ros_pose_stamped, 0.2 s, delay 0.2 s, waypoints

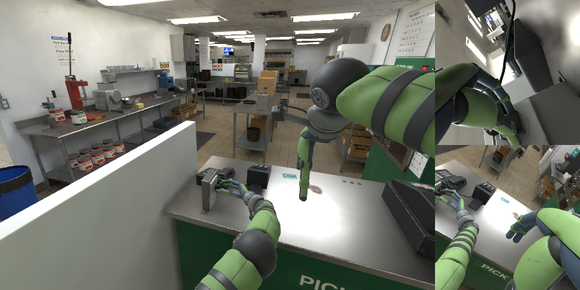R 521 -15 1396, 0 0 -100, 100 0 0, 118, tips 15 -28 141, 23 110 144, 6 110 144. L 857 312 1072, -4 100 -4, -100 -4 -7, 33, tips 13 -19 147, 21 -66 144, 6 -68 144. Camera 62 29 1659, 86 32 -39, 35 -94 0
right_pose: {position: {x: 0.5214, y: -0.0149, z: 1.3965}, orientation: {x: -0.707, y: -0.707, z: 0.000, w: 0.001}}
right_gripper: {position: 0.1181}
right_thumb: {thumb_x: 0.0151, thumb_y: -0.0277, thumb_z: 0.1408}
right_index: {index_x: 0.0232, index_y: 0.1102, index_z: 0.1438}
right_middle: {middle_x: 0.0062, middle_y: 0.1104, middle_z: 0.1438}
left_pose: {position: {x: 0.8566, y: 0.3122, z: 1.0721}, orientation: {x: -0.537, y: 0.483, z: 0.483, w: 0.495}}
left_gripper: {position: 0.0334}
left_thumb: {thumb_x: 0.0132, thumb_y: -0.0186, thumb_z: 0.1467}
left_index: {index_x: 0.0207, index_y: -0.0663, index_z: 0.1437}
left_middle: {middle_x: 0.0058, middle_y: -0.0677, middle_z: 0.1436}

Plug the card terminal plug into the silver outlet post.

right_pose: {position: {x: 0.5213, y: -0.0137, z: 1.3965}, orientation: {x: -0.707, y: -0.707, z: 0.001, w: 0.000}}
left_pose: {position: {x: 0.8529, y: 0.3462, z: 1.0738}, orientation: {x: -0.542, y: 0.477, z: 0.484, w: 0.494}}
left_gripper: {position: 0.0186}
left_thumb: {thumb_x: 0.0183, thumb_y: -0.0696, thumb_z: 0.1397}
left_index: {index_x: 0.0188, index_y: -0.0350, index_z: 0.1308}
left_middle: {middle_x: 0.0055, middle_y: -0.0493, middle_z: 0.1368}
